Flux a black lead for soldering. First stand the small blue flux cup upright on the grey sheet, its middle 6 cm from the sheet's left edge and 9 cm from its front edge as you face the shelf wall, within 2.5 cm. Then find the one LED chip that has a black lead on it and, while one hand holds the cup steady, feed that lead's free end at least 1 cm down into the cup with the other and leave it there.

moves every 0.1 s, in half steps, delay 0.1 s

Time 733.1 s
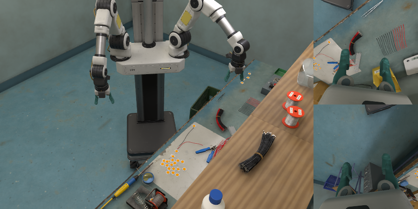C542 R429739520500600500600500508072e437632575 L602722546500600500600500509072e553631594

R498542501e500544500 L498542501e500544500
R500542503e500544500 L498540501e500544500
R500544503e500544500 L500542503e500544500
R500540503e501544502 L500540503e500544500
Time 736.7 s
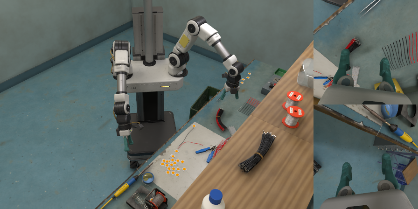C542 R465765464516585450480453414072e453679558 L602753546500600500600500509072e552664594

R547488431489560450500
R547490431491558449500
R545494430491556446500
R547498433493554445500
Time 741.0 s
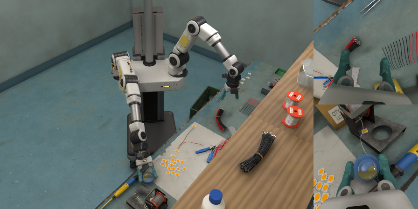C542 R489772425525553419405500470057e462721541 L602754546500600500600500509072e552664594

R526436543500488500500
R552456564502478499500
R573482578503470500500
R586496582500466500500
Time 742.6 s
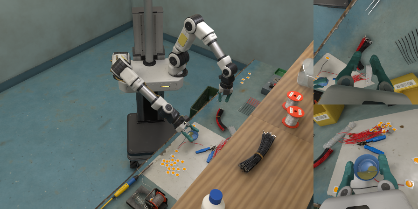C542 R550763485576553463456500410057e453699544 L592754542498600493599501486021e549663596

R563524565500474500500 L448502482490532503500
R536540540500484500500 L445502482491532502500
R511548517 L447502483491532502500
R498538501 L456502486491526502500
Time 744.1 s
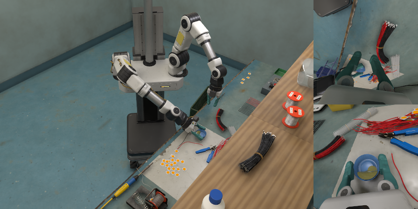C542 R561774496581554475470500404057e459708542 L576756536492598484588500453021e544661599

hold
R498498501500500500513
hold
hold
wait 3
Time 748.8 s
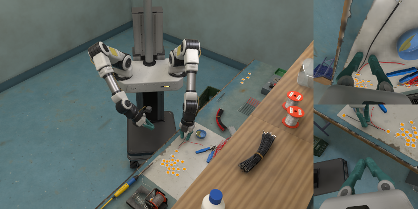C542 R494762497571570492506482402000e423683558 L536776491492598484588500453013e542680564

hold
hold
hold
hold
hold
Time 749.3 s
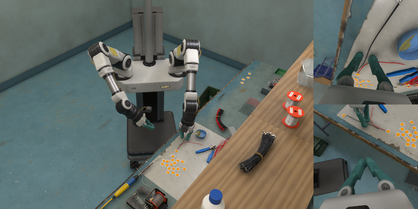C542 R494762497571570492506482402000e423683558 L536776491492598484588500453013e542680564

L495500506500504500500
L490500513499508498500
L482500519500520500500
L478500524500530500500
L477500526502536499500
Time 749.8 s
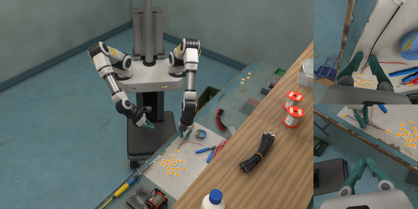C542 R494762497571570492507482402000e423683558 L534776493491598484585499448013e542679565

L477500526502536499500
L477500526500536500500
L477500526500536500500
L478502527500536500500
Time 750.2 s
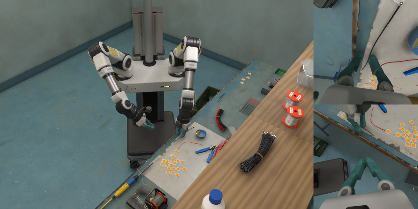C542 R494762497571570492507482402000e423683558 L530776498488599487570499428014e543678567

L481502527501536502500
L478502530501536502500
L478502530501536502500
L480502530501534502500
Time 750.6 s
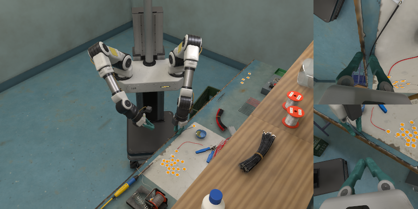C542 R494762497571570492507482402000e423683558 L525777504485599491547499412013e545676569

L483502531501534502500
L484504528500530500500
L486504521502522499500
L491498502503510490500
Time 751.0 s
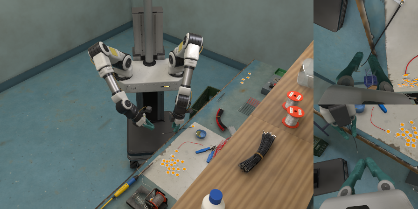C542 R494762497571570492507482402000e423683558 L523777509483598494528499404013e546676570

L494494489505502481500
L492496486506496478500
L490498490504494482500
L491500495503496488500
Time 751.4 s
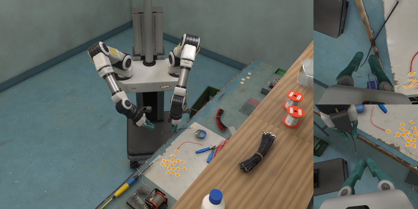C542 R494762497571570492506482402000e423683558 L521777507493600498524500403013e541676568

L495498496501496492500
hold
L500498500
hold
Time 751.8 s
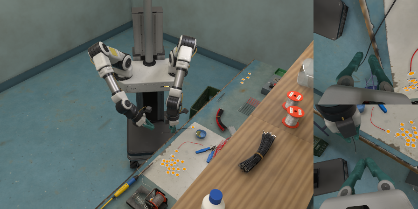C542 R494762497571570492506482402000e423683558 L520777506500600499527499404013e538677567

hold
L491502502500510500500
L484504499500518500500
L486508501500514500500
L494510502500506500500
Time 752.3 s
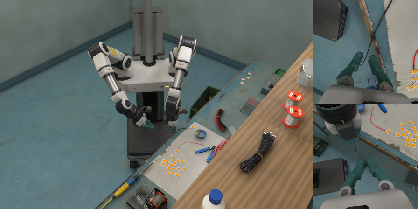C542 R494762497571570492506482402000e423683558 L518778506500600499521499402013e537678566

L500508503
L501504502
L501502502
hold
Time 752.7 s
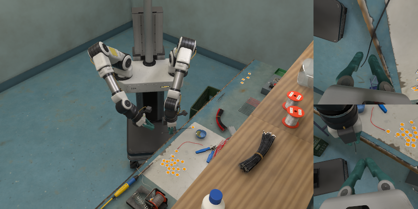C542 R494762497571570492506482402000e423683558 L517780506500600499518499402013e537679565

hold
L501498502500500500487
hold
hold
hold
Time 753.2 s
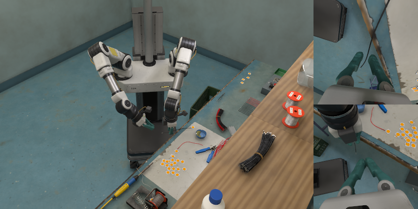C542 R494762497571570492506482402000e423683558 L517780506500600499518499402011e537679565

hold
hold
L498498501
R504496505496494501500 L498494501495498504500
R507494510490488500500 L498490501489498511500
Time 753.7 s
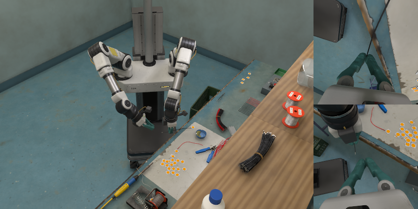C542 R494762497571570492506482402000e423683558 L517780506500600500518499402000e537679565

R514490515484482499500 L499484498482496519500
R518490517483476501500 L496480498477494523500
R519490518478472501500 L496478498475492527500
R519488518478472501500 L498478497475492527500
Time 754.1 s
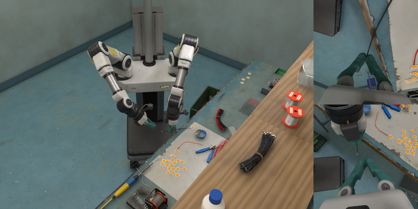C542 R496761499572569494518473405000e423683558 L517777505489599489522491403000e541675569

R517488519478474501500 L500480497476492528500
R519488518480474500500 L499480496476490528500
R520490520480472500500 L500480497476490528500
R523494520480472500500 L499480496478490527500
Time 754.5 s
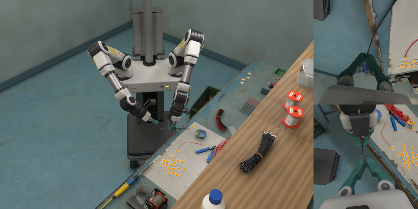C542 R500759502572569497535460416000e423682558 L516773505472592471531480407000e549673575

R530502520480474500500 L500482497483492523500
R538510516483478501500 L500486497486494518500
R534516512490488500500 L500492500
R526516508 L500496500
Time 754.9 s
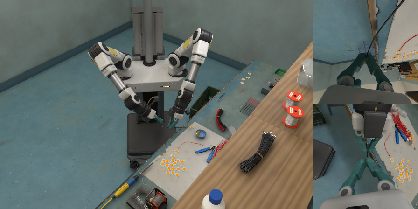C542 R506759506572570501550450430000e424684557 L516770504461582458540474412000e560675579

R514508505
R504502502
hold
hold
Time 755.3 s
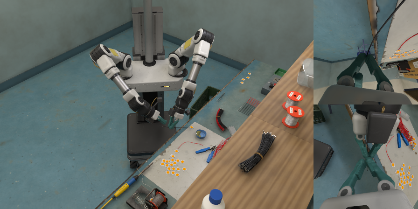C542 R509762506572570501551448431000e426685555 L517770503460581457540474412000e561675579

hold
R507520490
R513540477
R518548468
R518544468
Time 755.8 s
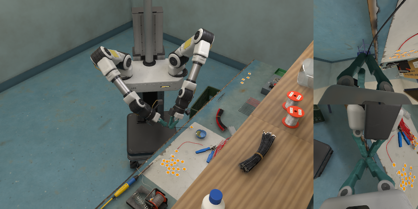C542 R511766504572569501551448431000e427688552 L517770504460581457540474412000e561675579

R521536479
R520528490
R515514496497500500500
hold
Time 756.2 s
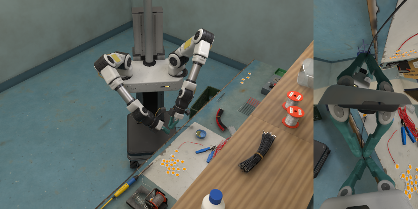C542 R515773499572569502551449431000e431696546 L517770503460581457540474412000e561675579

hold
hold
hold
R487486503
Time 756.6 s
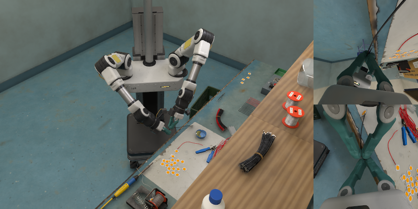C542 R516774499572569501551448432000e432696546 L517770504460581457540474412000e561675579

R473472501500500500540 L500496503
R463452501503502500540 L502484503
R467444500510506500540 L511474504
R504454499517516499540 L534470504501492502500
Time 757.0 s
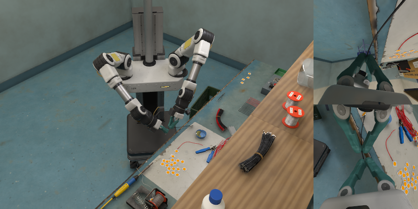C542 R511769499572569501551448431000e429692549 L517769504460581457540474412000e561675580

R544474499524522499540 L558472506505484504500
R573488499527524499540 L576482504508476504500
R577492499528526501538 L585494502510472503500
R580492499527526499500 L587498501511470504500
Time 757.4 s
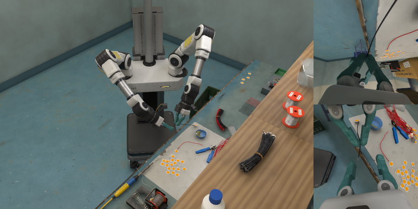C542 R517763498572569502541460418049e435689549 L527764504463582456549477416000e563672586

R578492500527526499500 L587498501511470504500
R578494500527526499500 L587498501510470503500
R580496499527526499500 L586500504511470501500
R582506498526520500500 L586500504510470503500
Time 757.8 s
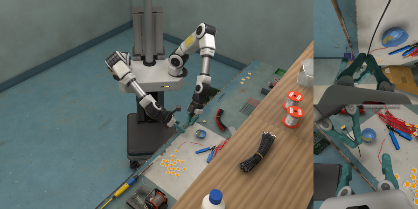C542 R535762497573569503523480405072e451692547 L547764504471584455568485428000e565672590

R583518499523514500500 L584500504510472503500
R576532500516504501500 L570498502510476503500
R564540501507496500500 L550498502507482502500
R550540502503494500500 L524498502
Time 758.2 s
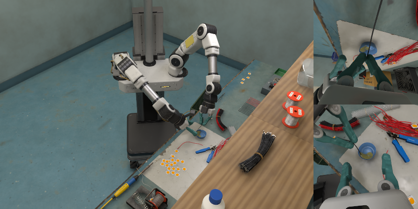C542 R552766497573568508516494401072e464703545 L563764505477587456580492441000e566672590

R539536505500496500500 L507498502502496499500
R528526506
R516518505
R507508502
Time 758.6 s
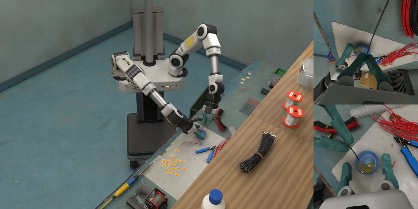C542 R559773497572568510519495402072e470710545 L565764505478587456582492443000e566672590

hold
hold
R497498502500500500482
hold
hold
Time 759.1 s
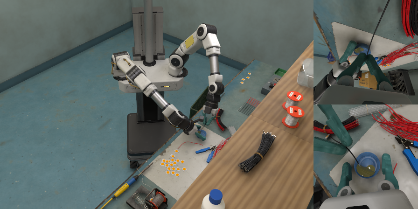C542 R560774497572568510519495402072e471711545 L565764505478587456582492443000e566672590

R498498501
hold
R500498503500500500497
hold
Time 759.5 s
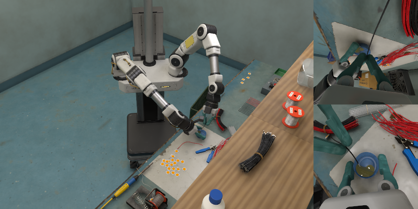C542 R560774497572568510519495402055e471711545 L565764505478587456582492443000e566672590

hold
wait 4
R496498501
hold
hold
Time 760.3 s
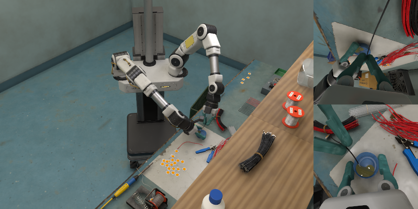C542 R560774497572568510519495402055e471711545 L565764505478587456582492443000e566672590

hold
L495500496500494500500
L492502493500488500500
L491508489500484500500
L493514490499484498500
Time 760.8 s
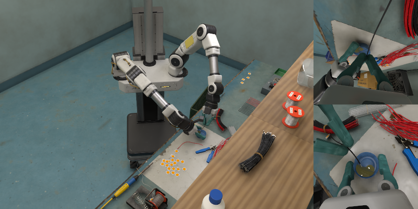C542 R560774497572568510519495402055e471711545 L564765503480587455585493448000e564672588

L494518495499488498500
L494518499
L498514501
L498510501
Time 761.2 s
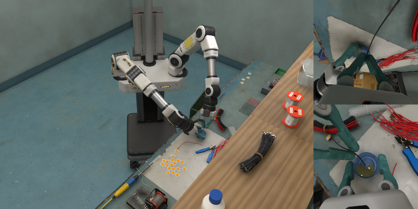C542 R560774497572568510519495402055e471711545 L563768502484587454588492454000e564673586

hold
hold
hold
L500498503500500500513
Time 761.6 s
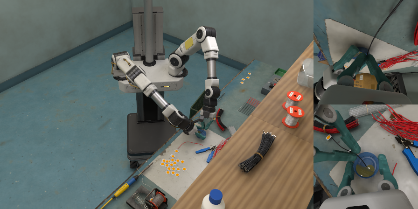C542 R560774497572568510519495402055e471711545 L563770502484587454588492454000e565673586

hold
hold
hold
hold
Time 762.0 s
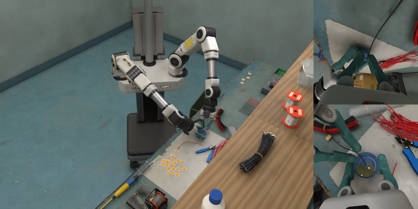C542 R560774497572568510519495402055e471711545 L564770502484587454588492454013e565673586

hold
L500492503
L500486507
R497498502500500500517 L503476513
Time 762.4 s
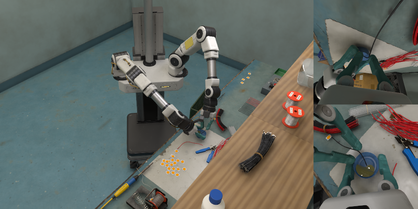C542 R560774497572568510519495402055e471711545 L564769502484587454588492454013e565673586

L503468518
L506458521500500500511
L510452523
L513446523
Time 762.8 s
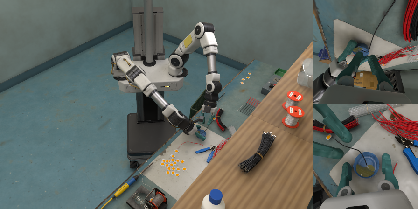C542 R560774497572569510519495402072e471711545 L565762506484587454588492454013e562670591

L513442523
R496492501 L511448521
R488484501 L509458515
R480470500 L506474511
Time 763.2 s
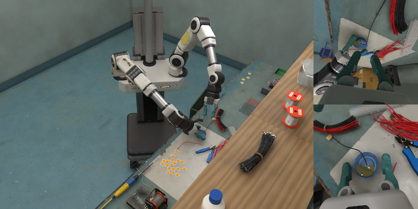C542 R559773497572569510519495402072e471711545 L568752510484587454588492454024e557665598

R473456498
R474438500
R480420503e475456507 L498498501
R486420505e483460511
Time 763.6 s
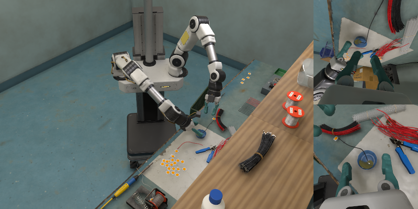C542 R555764497572568510518495402072e467704546 L569750511484587454588492454024e556664599

R491436505
R495460504
R498478501
R498490501
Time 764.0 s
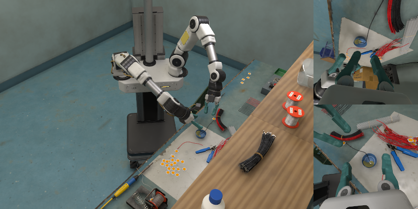C542 R554752498572569510519495402072e464697548 L569750511484587454588492454024e556664599

hold
hold
hold
hold
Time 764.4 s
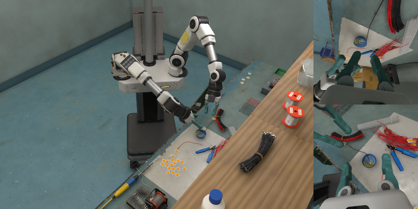C542 R554752498572569510519495402072e464697548 L569750511484587454588492454024e556664599

hold
hold
hold
hold
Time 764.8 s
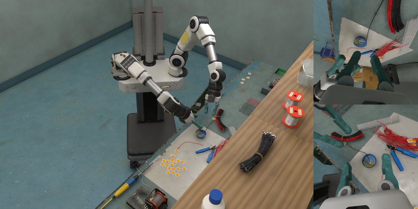C542 R554752498572569510519495402072e464697548 L569750511484587454588492454024e556664599

done
